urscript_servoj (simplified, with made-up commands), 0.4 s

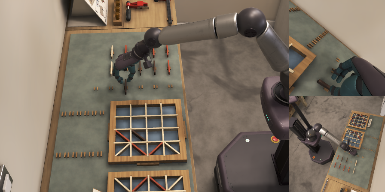R joints 1 40 -12 72 25 33 -25, 723 -66 68, 3 0 -100, 100 0 3, 13, tips 15 33 125, 24 61 125, 6 61 125, -10 40 66, -21 39 60. Torso joints 570. Base. Camera 658 1020 1254, -1 -64 -77, -100 3 -2
servoj([0.0222, 0.6908, -0.2143, 1.2529, 0.4368, 0.5711, -0.4367])
rq_move(220)
set_thumb([0.015, 0.033, 0.125])
set_index([0.024, 0.061, 0.125])
set_middle([0.006, 0.061, 0.125])
set_ring([-0.010, 0.040, 0.066])
set_little([-0.021, 0.039, 0.060])
set_torso([0.570])
set_base([0.000, 0.000, 0.0000])

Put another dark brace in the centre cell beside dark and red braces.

servoj([0.0191, 0.6930, -0.2196, 1.2523, 0.4342, 0.5666, -0.4293])
